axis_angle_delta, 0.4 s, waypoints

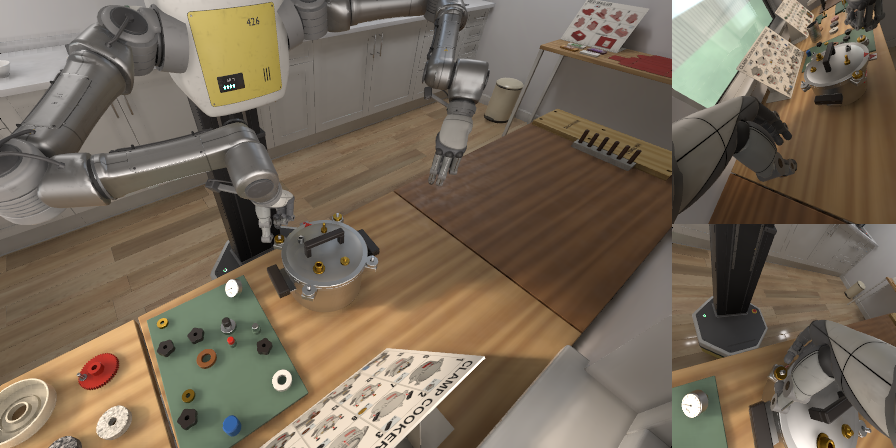R 471 -140 161, 13 -16 -98, -60 77 -21, 19, tips 16 26 122, 17 76 124, 7 47 80, -11 43 71. L 603 272 231, 0 0 -100, -57 82 -1, 32, tips 15 -27 135, 26 -74 136, 7 -75 136, -11 -43 71. Base. Camera 956 -342 703, -55 44 -71, 61 79 2

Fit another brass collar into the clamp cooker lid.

right position: -1.7 -15.9 -4.1; rotation: 0.13 0.06 -0.99 21.4; gripper: 1.9; thumb: 0.0 0.0 0.0; index: 0.0 0.0 0.0; middle: 0.0 0.0 0.0; ring: 0.0 0.0 0.0
left position: -0.1 -0.2 0.1; rotation: 0.96 -0.29 0.02 0.1; gripper: 3.2; thumb: 0.0 0.0 0.0; middle: 0.0 0.0 0.0; ring: 0.0 0.0 0.0
base: 0.0 0.0 0.0
